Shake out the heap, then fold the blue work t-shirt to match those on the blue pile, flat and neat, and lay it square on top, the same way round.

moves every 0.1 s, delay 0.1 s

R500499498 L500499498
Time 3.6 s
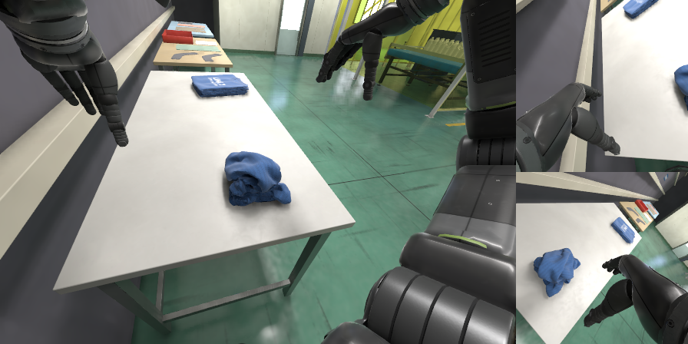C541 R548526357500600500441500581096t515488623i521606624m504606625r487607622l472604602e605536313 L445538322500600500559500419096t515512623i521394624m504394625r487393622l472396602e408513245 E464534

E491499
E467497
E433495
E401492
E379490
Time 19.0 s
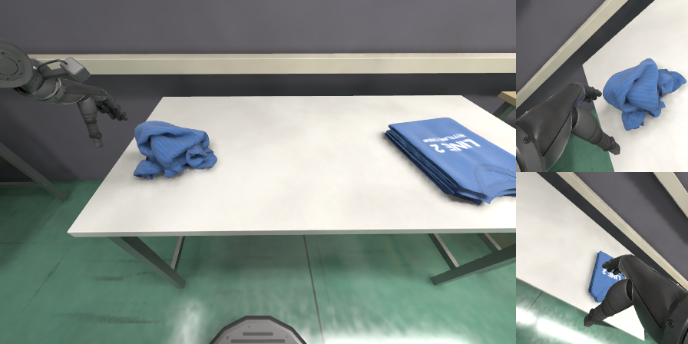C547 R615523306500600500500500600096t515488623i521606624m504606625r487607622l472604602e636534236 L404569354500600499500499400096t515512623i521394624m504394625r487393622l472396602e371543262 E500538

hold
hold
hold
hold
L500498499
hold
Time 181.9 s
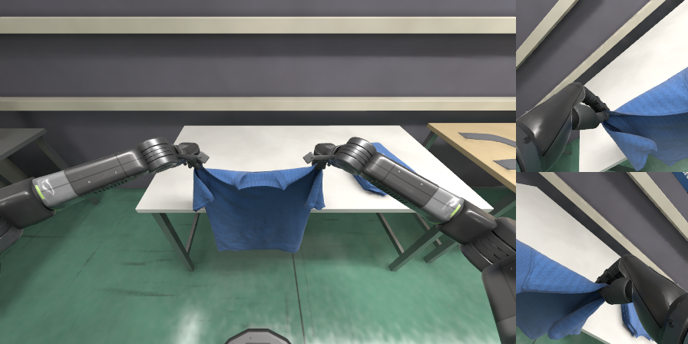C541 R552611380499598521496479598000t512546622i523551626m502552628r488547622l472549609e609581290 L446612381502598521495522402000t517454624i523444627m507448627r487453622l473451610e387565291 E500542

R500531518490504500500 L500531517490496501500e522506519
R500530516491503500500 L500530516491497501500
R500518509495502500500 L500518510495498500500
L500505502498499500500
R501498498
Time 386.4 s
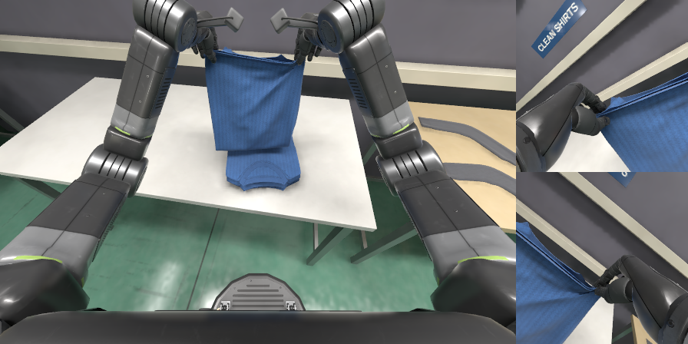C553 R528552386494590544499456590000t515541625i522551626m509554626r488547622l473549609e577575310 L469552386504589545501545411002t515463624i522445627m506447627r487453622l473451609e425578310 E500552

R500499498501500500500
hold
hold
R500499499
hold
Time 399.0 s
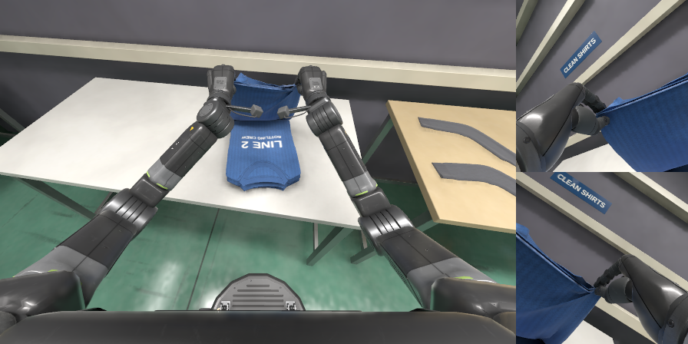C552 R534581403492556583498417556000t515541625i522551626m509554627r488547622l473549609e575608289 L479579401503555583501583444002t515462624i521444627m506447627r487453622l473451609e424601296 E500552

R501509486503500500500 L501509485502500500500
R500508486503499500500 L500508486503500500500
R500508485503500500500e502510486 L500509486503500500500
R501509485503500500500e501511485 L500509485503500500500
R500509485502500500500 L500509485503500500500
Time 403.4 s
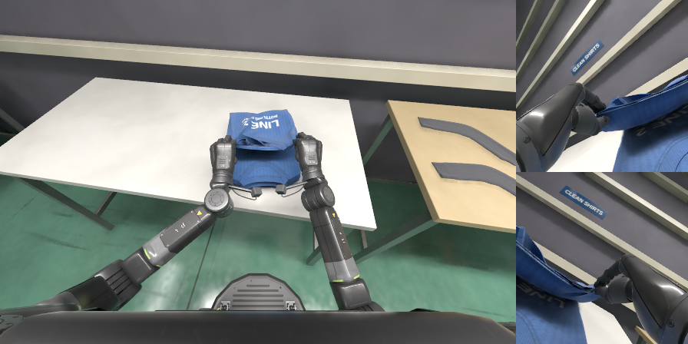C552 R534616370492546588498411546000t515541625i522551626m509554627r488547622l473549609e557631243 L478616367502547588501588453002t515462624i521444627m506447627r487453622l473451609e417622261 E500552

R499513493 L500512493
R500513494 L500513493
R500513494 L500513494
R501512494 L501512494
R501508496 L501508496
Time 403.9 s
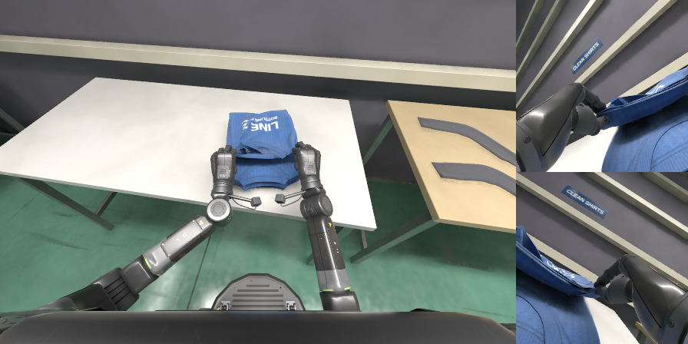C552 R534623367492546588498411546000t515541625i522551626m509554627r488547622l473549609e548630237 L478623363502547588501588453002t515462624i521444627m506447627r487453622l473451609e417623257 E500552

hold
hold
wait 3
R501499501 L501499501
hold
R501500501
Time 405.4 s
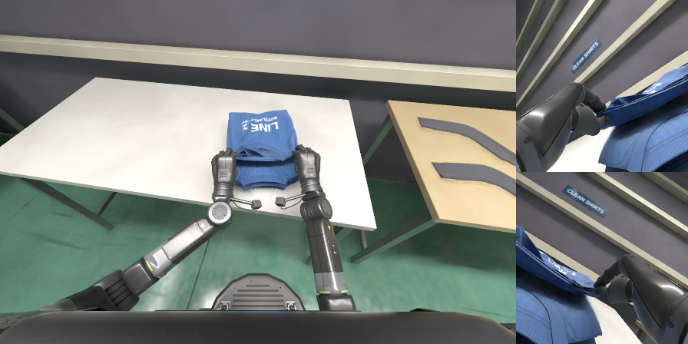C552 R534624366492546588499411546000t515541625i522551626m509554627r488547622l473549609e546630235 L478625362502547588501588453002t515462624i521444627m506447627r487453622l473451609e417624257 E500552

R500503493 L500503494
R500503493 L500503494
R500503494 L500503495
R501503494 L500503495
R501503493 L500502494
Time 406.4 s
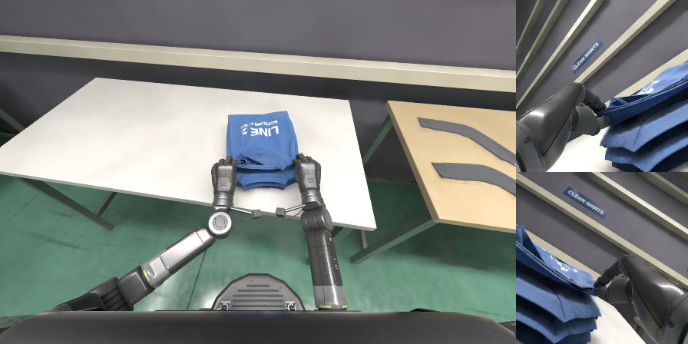C552 R534628360492546588498411546000t515541625i522551626m509554627r488547622l473549609e544630229 L478627357502547588501588453002t515462624i521444627m506447627r487453622l473451609e416624253 E500552

hold
L500500500
hold
R500500500
hold
hold
R500500501
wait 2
R501501500 L500500501
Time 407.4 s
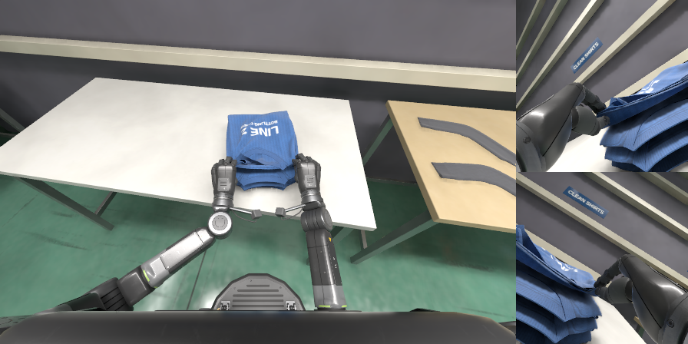C552 R534628360492546588498411546000t515541625i522551626m509554627r488547622l473549609e543630229 L478628357502547588501588453002t515462624i521444627m506447627r487453622l473451609e416624253 E500552

R501501501t505536480i497481490m496487493r499504500l499503500 L500501502t505466482i498523490m499512493r500497500l499497501
R500500501t502512493i498499498m496500497r499511501l497511501 L500500502t502487494i500503497m498498497r499489501l498487501
R500498502t501487499i499516500m497513499r499521501l499518501 L501498501t500510500i500487500m498489498r499480500l499480501
R500497502t502480500i500519500m499513499r500516500l501519500 L501497501t500517501i499488498m499484498r500478501l500480499
R500497501t502477501i500519499m499516500r501508499l502512499 L500496502t500520501i499486498m500484499r501487499l501489499
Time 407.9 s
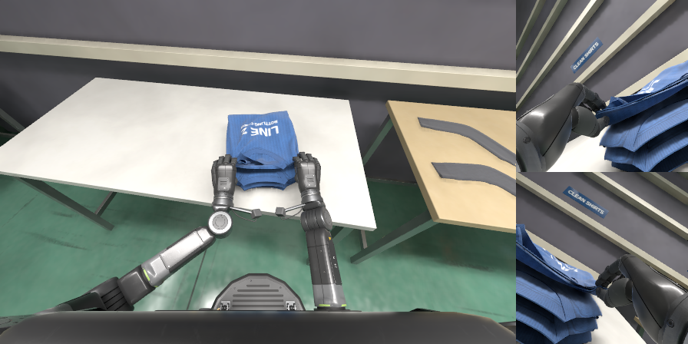C552 R534628361492546588498411546017t515532624i521564626m504564625r487565622l471567610e544630230 L478627358502547588501588453019t515469624i521435626m504436625r487433622l471431610e416624254 E500552

R501497501t501489501i500509500m500508500r501507499l501507499 L500497502t500510501i500493499m500492500r501495499l501494499
R501497502i500502500m500503500e508501502 L500497502t500502500i500497500m500498500
R500497502t500501500 L501497502m500501500
R500497502 L501497502i500501500m500501500
R500497502i500499500 L500497501
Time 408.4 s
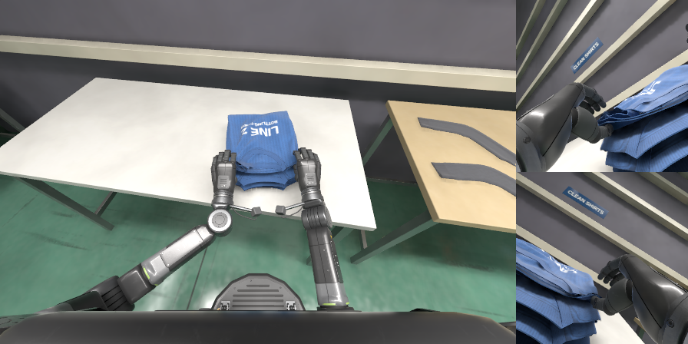C552 R534626361492546588499411546035t515522624i521572625m504572625r488572621l472573609e546630231 L478626358502547588501588453035t515478624i521428625m504428625r488428621l472426609e416624254 E500552

R500497501 L500497501
R500497501 L500497502
R501497502 L501497502
hold
hold
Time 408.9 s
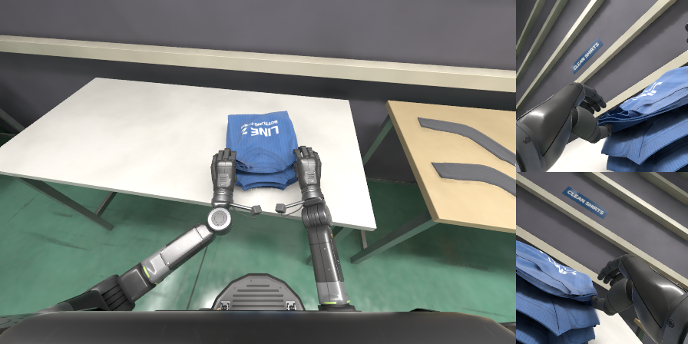C552 R534625362492546588498411546035t515522624i521571625m504572625r488572621l472574609e547630232 L478625359502547588501588453035t515478624i521428625m504428625r488428621l472426609e416624255 E500552

R500500500 L500499500
hold
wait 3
R504500496 L497499496
R507499492 L494499492
R509499490 L493500489
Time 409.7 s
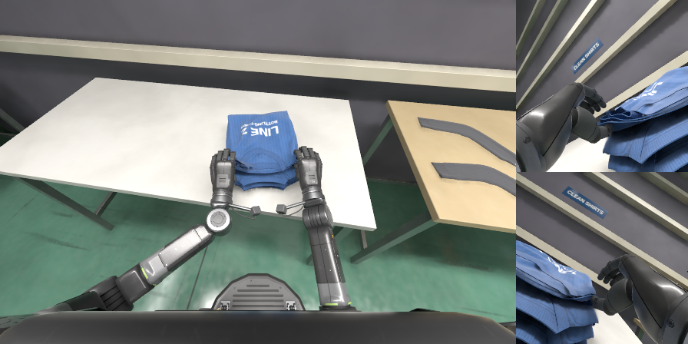C552 R536625360492546588498411546035t515522624i521571625m504572625r488572621l472574609e548630230 L477625357502547588501588453035t515478624i521428625m504428625r488428621l472426609e414623253 E500552

R509499490 L493500489
R509500490 L492499490
R508500490 L492500490
R508500491 L492500490
R509499491 L493499490
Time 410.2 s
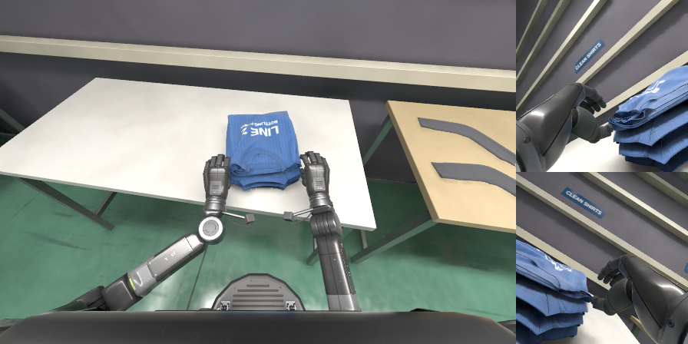C552 R540625355492546588499411546035t515522624i521571625m504572625r488572621l472574609e552630224 L473625351502547588501588453035t515478624i521428625m504428625r488428621l472426609e410622248 E500552

R509500491 L493500490
R508500491 L493500491
R505500495 L496500495
hold
hold
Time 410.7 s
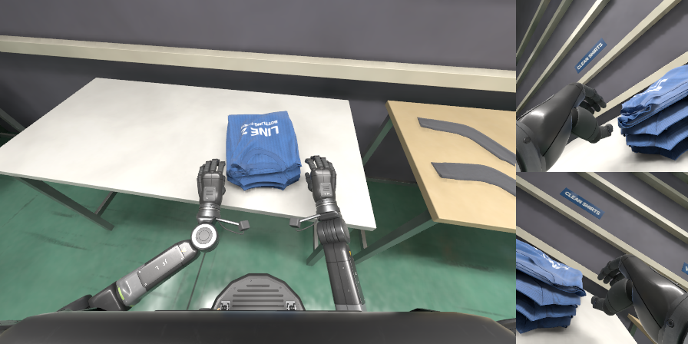C552 R543625351492546588499411546035t515522624i521571625m504572625r488572621l472574609e555629221 L470625347502547588501588453035t515478624i521428625m504428625r488428621l472426609e406621245 E500552

hold
hold
L501500501
R501501501 L501501502
hold
L500500501
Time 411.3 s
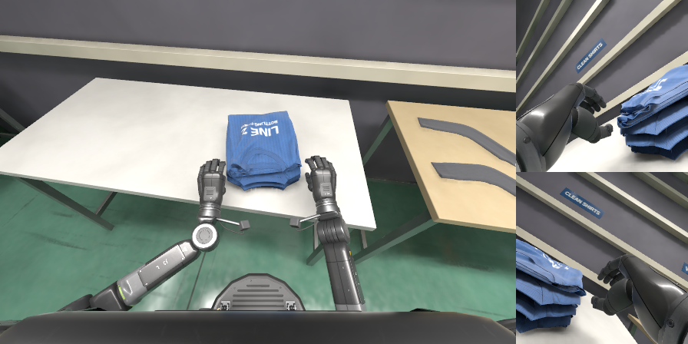C552 R543625351492546588498411546035t515522624i521571625m504572625r488572621l472574609e554629221 L470625348502547588501588453035t515478624i521428625m504428625r488428621l472426609e407621245 E500552

hold
hold
R497500501498500500500t500496500i500505500m500505500r500505500l500505500 L504496501498500500500t500504500i500495500m500496500r500495500l500496500
R494501501496500500500 L509493501497500500500
R494502501496500500500 L511491500496500500500
R494502501496500500500m500501500 L510492500496500500500i500499500
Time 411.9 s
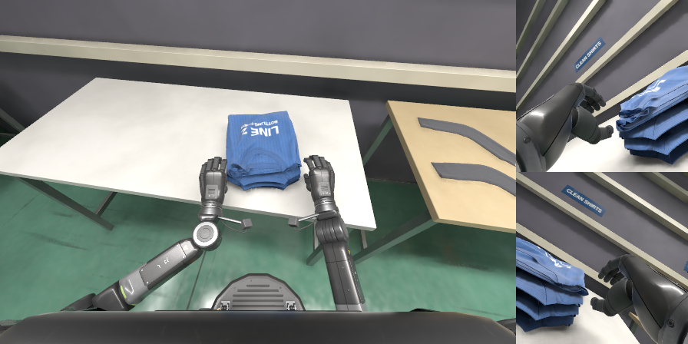C552 R541626351492550586498413550043t515518624i521576625m504576625r488577621l472578609e556629221 L473623348502550586501586450043t515482624i521424625m504425625r487424622l472422609e409622246 E500552

R494501503496500500500 L510494503496500500500m500499500
R494502506497500500500 L510497505497500500500
R495503509497500500500 L509500507497500500500
R495503511497500500500 L509502509497500500500
R495502511497500500500 L509501510497500499500
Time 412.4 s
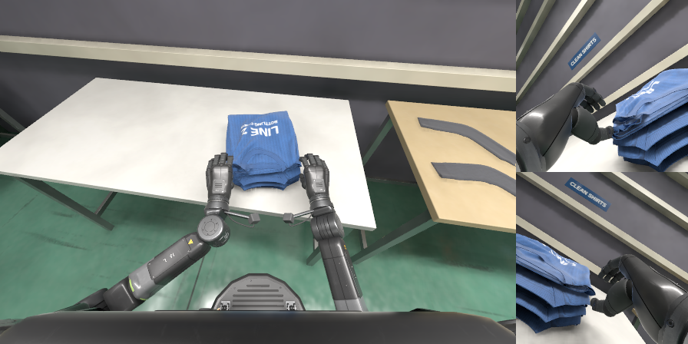C552 R538627354492555583499417555044t515518624i521576625m504576625r488577621l472578609e558630225 L478622350502555583501583445044t515482624i521424625m504424625r487423622l472422609e414624249 E500552

R496503510 L508501508
R497502506499500500500 L505500505499500500500
hold
Rt500498500
R500500501
Rt500497501
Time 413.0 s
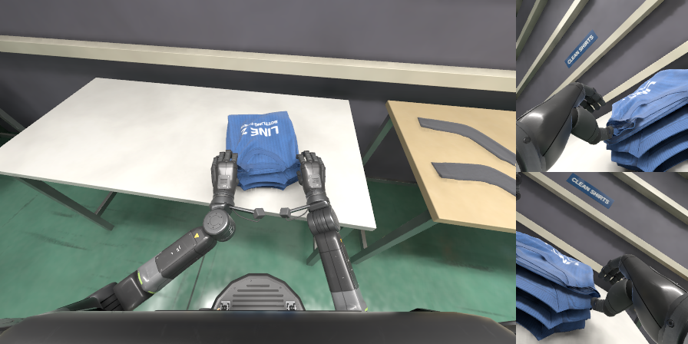C552 R537628357492557582499418557043t515519624i521576625m504576625r488577621l472578609e558630228 L480622352503557582502582443044t515482624i521424625m504424625r487423622l472422609e416625251 E500552

L500500501
hold
L499500501
Rt500497500
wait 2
R500501503t499496500 L500501504
R500501506 L500501508
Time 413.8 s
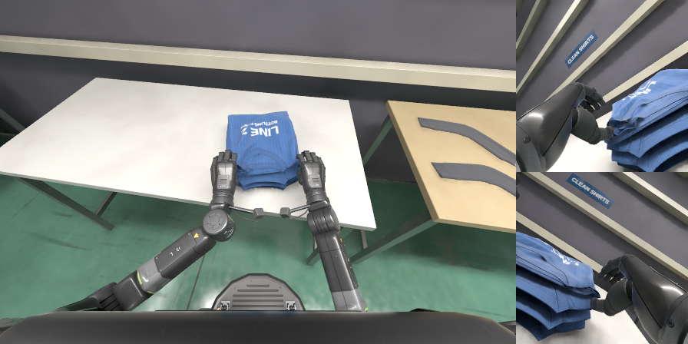C552 R537628357492557582499418557043t515518625i521576625m504576625r488577621l472578609e557630229 L480623353503557582502582443044t515482624i521424625m504424625r487423622l472422609e416624251 E500552

R501501508 L501501510
R501501508 L501502509
R501501508 L501502509
R500501508 L500501509
R500501508t500496500 L500501509
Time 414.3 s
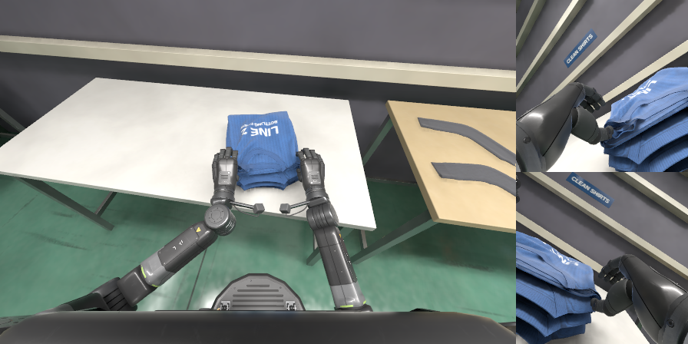C552 R537628361492557582499418557044t515518624i521576625m504576625r488577621l472578609e558631232 L480624357503557582502582443044t515482624i521424625m504424625r487423622l472422609e418624254 E500552

R499501508 L500501509
R499501508 L501501510
R499501508 L500502510
R499501509 L500500508e499498508
R499500509 L500499508
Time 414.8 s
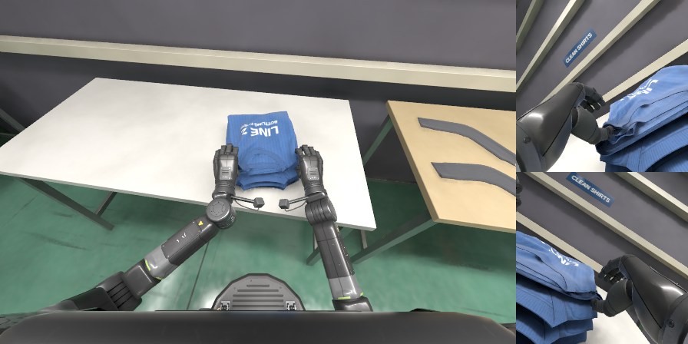C552 R536628364492557582499418557044t515518624i521576625m504576625r488577621l472578609e557631236 L480624362503557582502582443044t515482624i521424625m504424625r487423622l472422609e418624257 E500552

R498499509 L500498508
R498498509 L501497508
R498498509 L500497508
R498497508 L500497507
R497496507 L500495506
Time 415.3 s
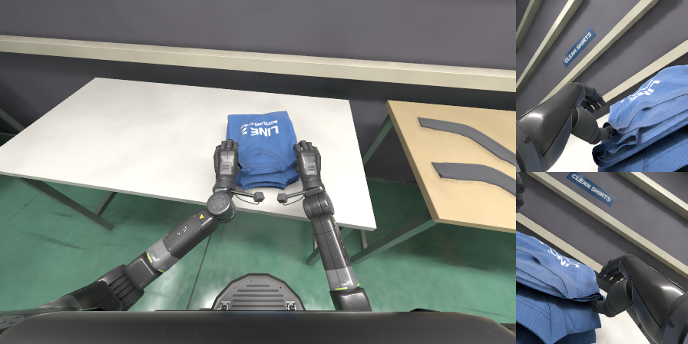C552 R535627369492557582499418557046t515515624i521576625m504576625r488577621l472578609e557631240 L480623366503557582502582443044t515482624i521424625m504424625r487423622l472422609e419623260 E500552

R497494505 L500494505
R497492504t500502500 L500492503
R498492503t500503500 L500492502
hold
L500498500
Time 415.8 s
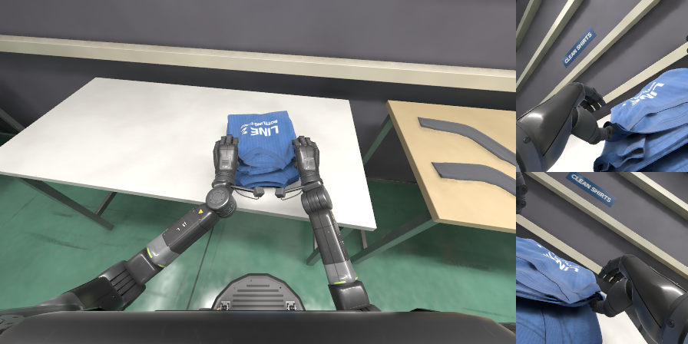C552 R534625370492557582499418557045t515516624i521576625m504576625r488577621l472578609e557631243 L480620367503557582502582443044t515482624i521424625m504424625r487423622l472422609e419623262 E500552

R500499500
hold
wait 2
R500499499 L500499500
L500499499
hold
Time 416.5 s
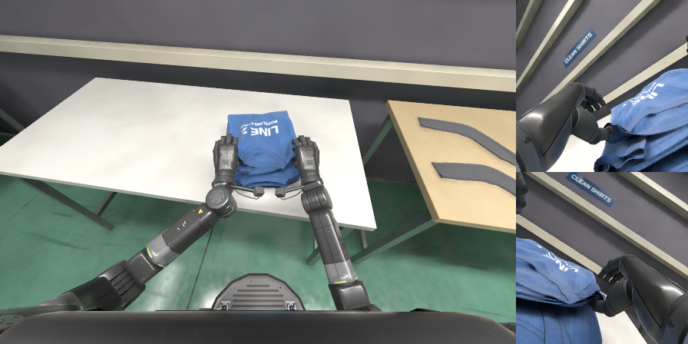C552 R534624370492557582499418557045t515517624i521576625m504576625r488577621l472578609e557631243 L480620367503557582502582443044t515482624i521424625m504424625r487423622l472422609e419623262 E500552

R500499500
hold
hold
R500499501495500500500 L500499502494500500500
R500499503491500499500 L500500504488500500500
R501499504490500499500 L500500505487500499500
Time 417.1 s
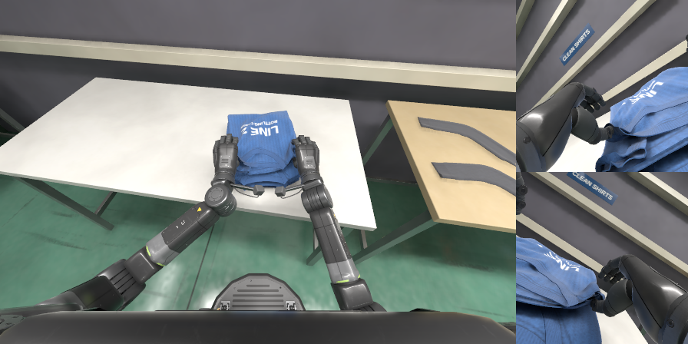C552 R534624371492562578498422562045t515517624i521576625m504576625r488577621l472578609e562630246 L480620368503564577502577436044t515482624i521424625m504424625r487423622l472422609e419622264 E500552

R500500504490500500500e523495517 L500501505487500499500
R500499504490500500500e524493519 L500500505486500500500
R500499503490500499500e521493519 L500500504486500500500
R500500503490500499500 L500500504486500500500
R500500503491500500500 L500501504486500500500
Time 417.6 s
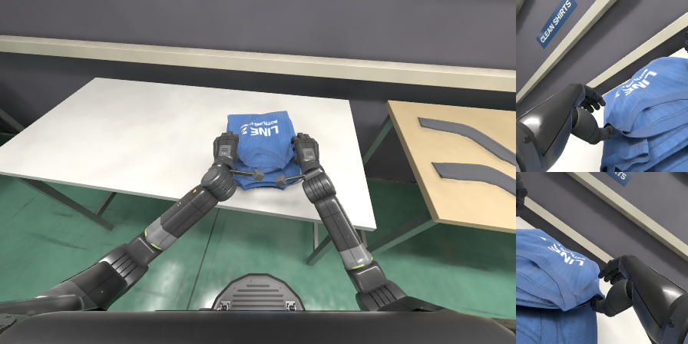C552 R534625372493576565498435576045t515517624i521576625m504576625r488577621l472578609e572627255 L480621369503581558503558419044t515482624i521424625m504424625r487423622l472422609e420618272 E500552

R500499502492500500500 L500502504487500499500e501490517
R500500502492500500500 L500502503487500499500
R500500502493499500500 L499502503487500500500
R500500502493499499500 L500502503486500500500
R500500501492500499500 L499502504486500500500
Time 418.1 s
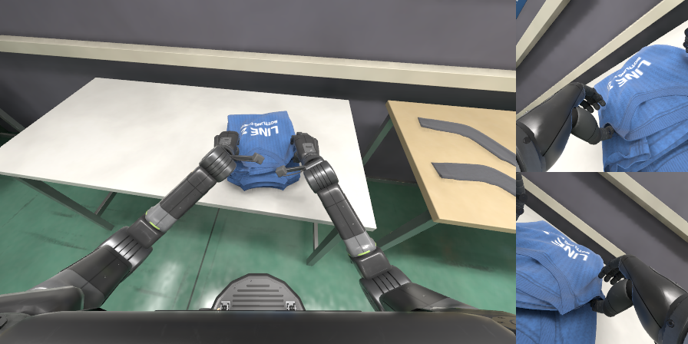C552 R534626373493584553497446584045t515517624i521576625m504576625r488577621l472578609e575624262 L480624371504593536503536407044t515482624i521424625m504424625r487423622l472422609e422614281 E500552

R500500501492500500500 L500502504487500499500
R500500502493500500500 L500502503487500499500
R500499502493500500500 L499502502487500500500
L500501501492500500500
L500499500
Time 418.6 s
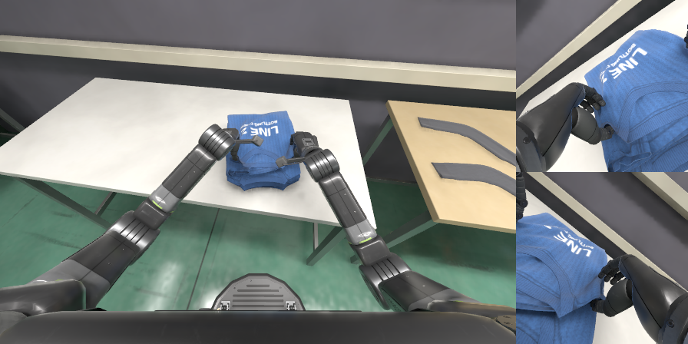C552 R534627373493590542497457590045t515517624i521576625m504576625r488577621l472578609e575622267 L480626371505599514503514401044t515482624i521424625m504424625r487423622l472422609e425610288 E500552

hold
hold
R500499499
hold
R500500499498500500500t500505500i500495500m500495500r500495500l500496500 L500500499498500500500t500495500i500504500m500505500r500505500l500505500
R500500499495500500500 L499501499494500500500
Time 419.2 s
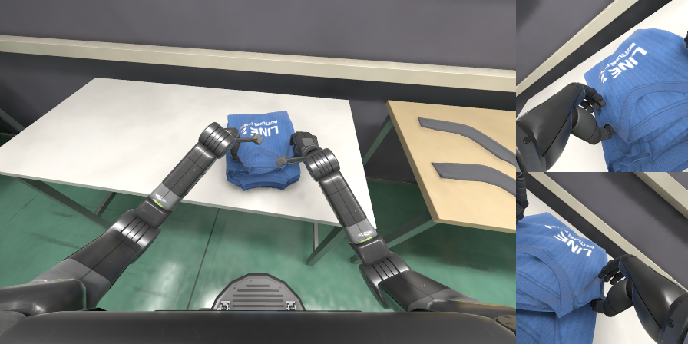C552 R534627373493590542497457590044t515517624i521576625m504576625r488577621l472578609e575622268 L480626371505599514503514401043t515482624i521424625m504424625r487424622l472422609e426610288 E500552

R500500498495500499500t500505500i500495500m500495500r500495500l501496500 L499501499494500500500t500495500i500504500m500505500r500505500l500505500
R499501497t500504500i500495500m500495500r500495500l501495500 L499500497t500496500i500504500m500505500r500505500l500505500
R499500496t500504500i500495500m500495500r500495500l500495500 L500499496501500500500t499496500i500504500m500505500r500505500l500505500
R500500495t500505500i500494500m500495500r500495500l500496500 L500499495502500500500t499496500i500504500m500505500r500505500l500505500
R501500496t500505500i500494500m500495500r500495500l500495500 L500499495502500500500t500496500i500504500m500505500r500505500l500505500
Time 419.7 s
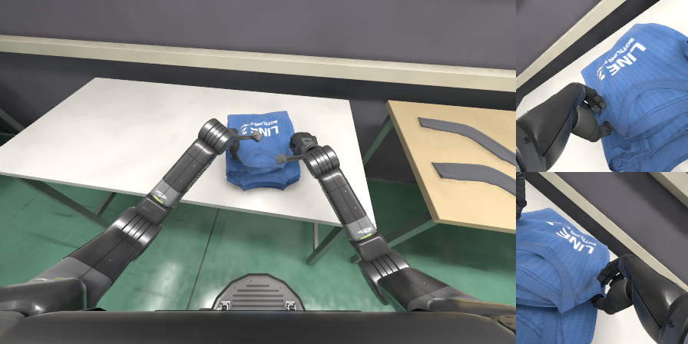C552 R533628372494593537497462593028t515524625i521567626m504567625r488568621l472570609e575622268 L479626370505599509503509400028t515475624i521431625m504433625r488433622l472431609e426609288 E500552

R500500497t500505500i500494500m500495500r500495500l500495500 L500499496502500500500t500495500i500504500m500505500r500505500l500505500
R500500497t500505500i500494500m500495500r500495500l500495500 L500499496502500500500t500495500i500504500m500505500r500505500l500506500
R500500496t500505500i500494500m500495500r500495500l500494500 L500500495502500500500t500495500i500504500m500505500r500505500l500506500
R500500496t500505500i500493500m500495500r500495500l500494500 L500500495503500500500t500495500i500504500m500505500r500505500l501506500
R500500496t500506500i500493499m500495500r500495500l500494500 L500499496t500495500i500505500m500505500r500505500l501506500
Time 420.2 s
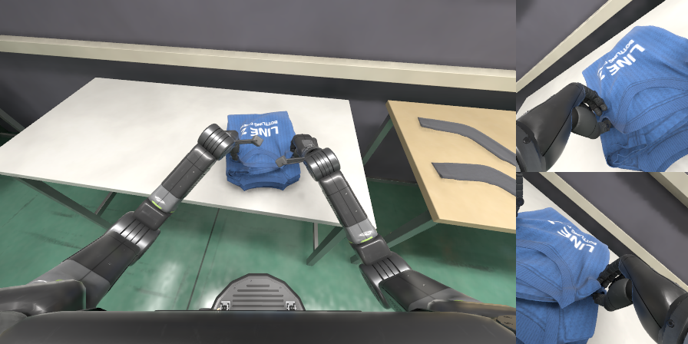C552 R534628371494592538497462593013t515531625i521559626m504560625r488560622l472562610e575622267 L479627368505599513503512401014t515468625i521437625m504440625r487440622l472440609e425611286 E500552

R500500496t500506500i500492499m500495500r500495500l500494500 L500499496502500500500t500495500i500505500m500505500r500505500l500506500
R500500496t500507500i500492499m500495500r500495500l500494500 L500499495502500500500t500495500i500505500m500505500r500505500l500505500
R500500496t500508499i500492498m500494499r500495500l500494500 L500499495502500500500t500494500i500505500m500506500r500505500l500506500
R500500496t500510499i500494499m500494500r500495500l500494500 L500499496502500500500t500494500i500506500m500506500r500505500
R500500497t500506498i499496498m500494499r500495500 L500500497t500493500i500506500m500506500r500505500
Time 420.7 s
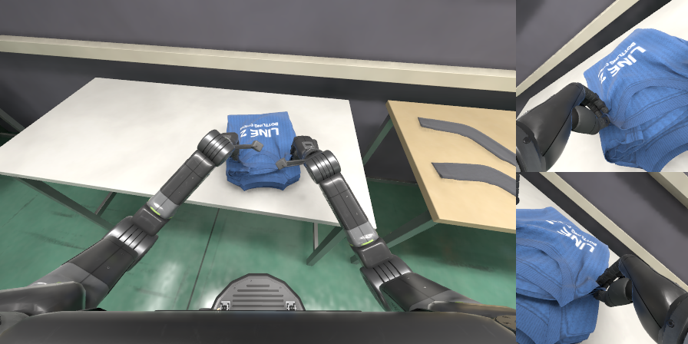C552 R534629369494592538497462593004t514535626i522554627m504553626r488552622l472552610e576623266 L479627367505599517503516401000t515461625i521444626m504448626r487448622l472449610e424612284 E500552

R500500498t501508498i499495499m500497499r500496500 L500499498501500500500t500493499i500507499r500504500
Rt502524492i498486495m501494496 Li500508498
Rt505538483i497477491m501490494 Lt501486496i499508497m501506497
Rt507547473i497471486m501486492 Lt503470487i498516493m501510494
Lt505456476i497523489m502514492
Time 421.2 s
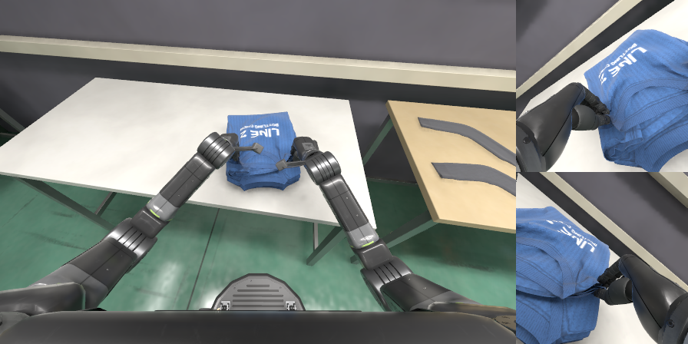C552 R534629369494592538497462592001t515538626i523554627m504553626r488547622l472549610e576623265 L480627366505598518503518402000t515460626i521447626m503450627r487453622l472451609e423612284 E500552

Rt506546473 Lt506454473i497526487m502515491
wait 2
L500499499m501515491
hold
L500499498
hold
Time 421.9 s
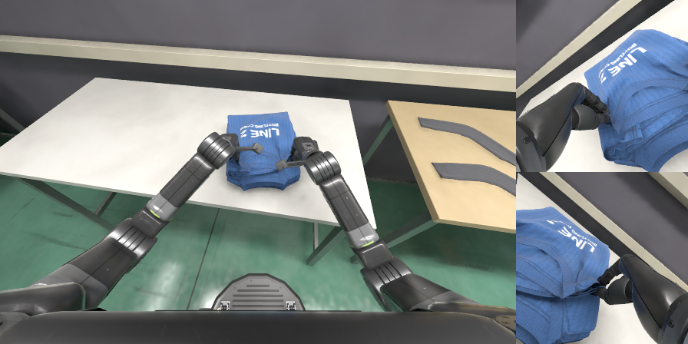C552 R534629369494592538497462592000t515538625i521554627m509553626r488547622l472549610e576623265 L480627366505598518503517402000t515458625i522446626m504451627r487453622l472451609e423612283 E500552

hold
hold
R500498496502500500500 L499498497504500500500
R500497493505500501500 L499497495507500501500
R501497492506500501500 L499497493508500501500
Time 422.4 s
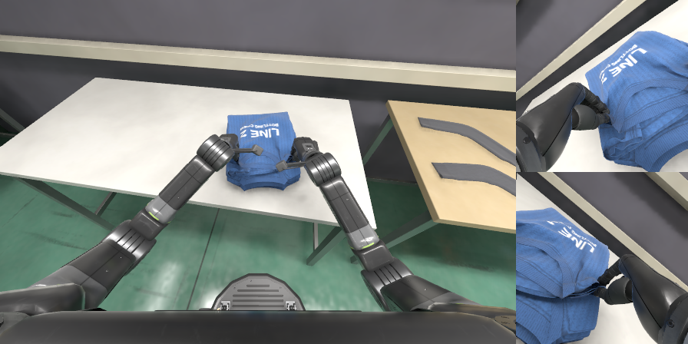C552 R534629368493591541497459591000t515538625i521554627m509553627r488547622l472549610e576624263 L479626365504597523503522403000t515458625i522446626m504450627r487453622l472451609e422614281 E500552

R501497492506500500500 L499497493509500500500
R501497493506500500500 L499498493509500500500e491504489
R500497494506500500500 L499498493509500500500
R500498494505500500500 L499498493509500500500
R500498494505500500500 L499499493509500500500
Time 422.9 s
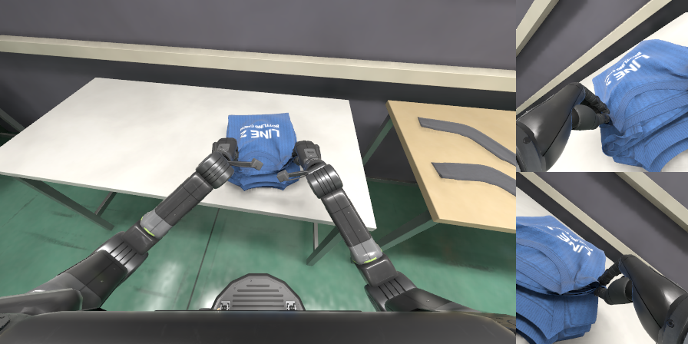C552 R534628365493586550497450586000t515538625i521554627m509554627r488547622l472549610e577626256 L479625363504592538503538408000t515458625i522446626m504450627r487453622l472451609e418616275 E500552

R500499494505500500500 L499500492509500501500
R500500494505500500500 L499501491508500501500
R500500494505500500500 L499500491508500500500
R500500494505500500500 L499500491509500500500
R501500494505500500500 L499501491509500500500
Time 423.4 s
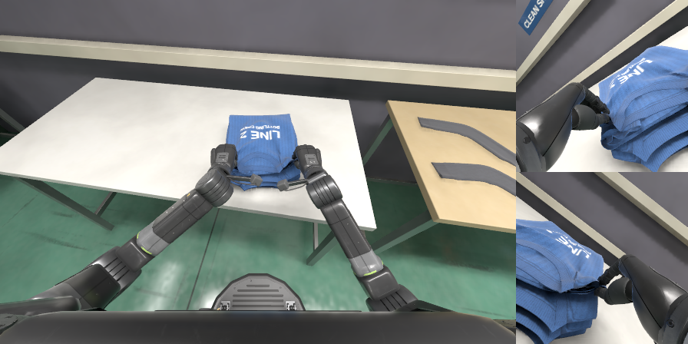C552 R534628362493581558497442581000t515539625i521554627m509554627r488547622l472549610e576627250 L478625359503585553503553415000t515458625i522446626m504450627r487453622l472451609e416619267 E500552

R501501494505500500500 L499501492509500500500
R501500495505500501500 L499501492509500500500
R500500495504500501500 L499501492508500501500
R500500497503500500500 L499501495505500501500
hold
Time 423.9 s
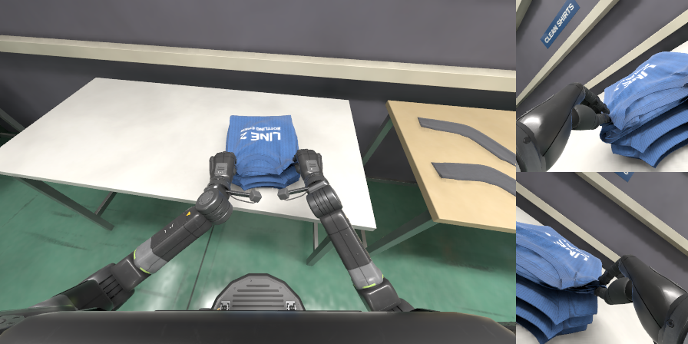C552 R535628360492576564497435576000t515539625i521554627m509554627r488547622l472549610e575628244 L478626355503576564502564424000t515458625i522446626m504450627r487453622l472451609e414622260 E500552

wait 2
R500499500 L500499500
hold
R500499499
R501500498501500500500 L500500498501500500500
R502502496502500500500 L500501497502500500500
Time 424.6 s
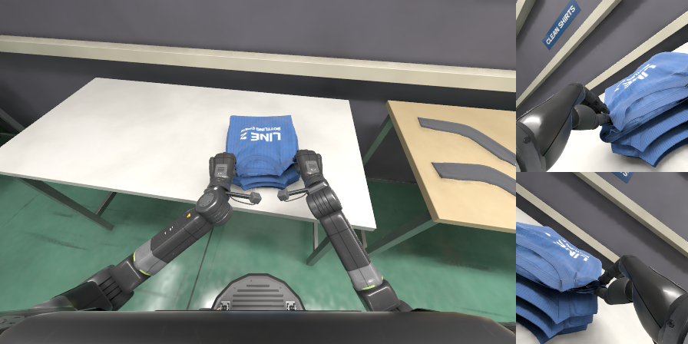C552 R535628360493576565497435576000t515539625i521554627m509554627r488547622l472549610e574628243 L478626355503576565502565424000t515458625i522446626m504450627r487453622l472451609e414622259 E500552

R502502495503500500500 L500501496503500500500
R502502495503500500500 L500501496503500500500
R501502496503500500500e500500492 L501501496503500500500
R501502496503500500500 L500501497503500500500
R502502496503500500500 L500502497503500500500
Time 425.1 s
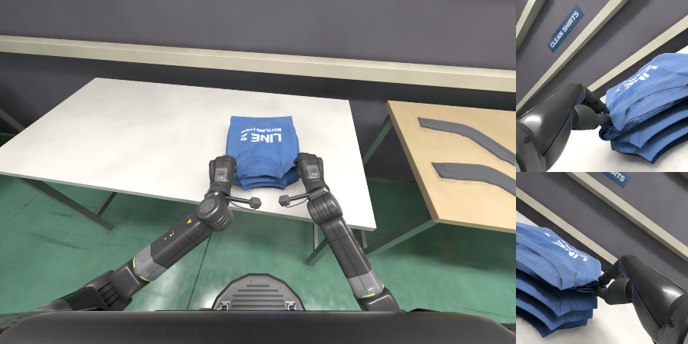C552 R535629358492572568497431573000t515539625i521554627m509554627r488547622l472549610e574629238 L478626354503573569502569427000t515458625i522446626m504450627r487453622l472451609e414623256 E500552

R502502496503500500500 L500502497503500500500
hold
hold
hold
hold
hold
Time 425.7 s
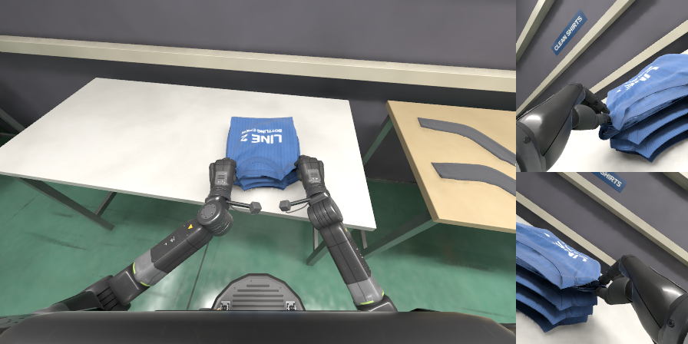C552 R536630357492570571498429570000t515539625i521554627m509554627r488547622l472549610e573629236 L478627353503570571502571430000t515458625i522446626m504450627r487453622l472451609e414623254 E500552

hold
L500500501
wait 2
L500499501
R500499501t505539479i498476489m496488493r500503500l500502500 L500498501t505462479i497521490m501511493r500497500l499498500
R500498502t502516492i499494497m495501497r500508500l498511501 L500498502t502486492i498504496m500497497r499489501l498490501e498498505
R500498502t500490499i500512499m498514499r499518501l499522500 L500497502t500513499i499487499m499485500r499479501l499479501
R500497502t501481500i500516499m499514499r500521501l500519500 L500498502t499522500i499482500m499483500r500478500l501478500
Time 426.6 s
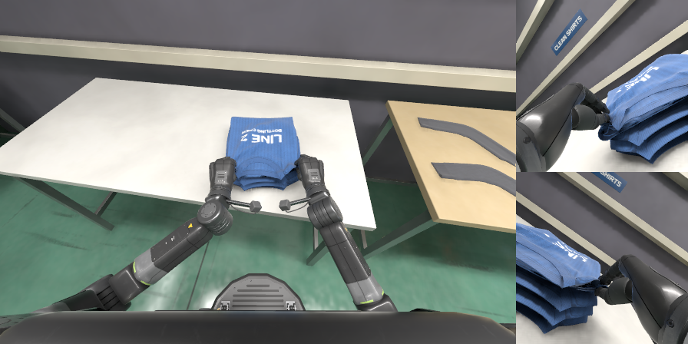C552 R536629357492570571498429570002t514540624i521557627m504557626r487553622l471556610e573629237 L478626354503570571502571430000t515457624i521444626m504446626r487446622l471444610e413622256 E500552

R500497503t501478500i500517498m500516500r501513499l501510499 L500498502t500526500i500482499m500484499
R500497503t500487500i500510499m499508500r501509499l502507499 L500497503t500513500i500492500m500490499
R500498502t500497500i500503500m500503500 L500497503
R500498502i500499500 L500498502t500499500
R500497502l500501500 L500498502i500501500
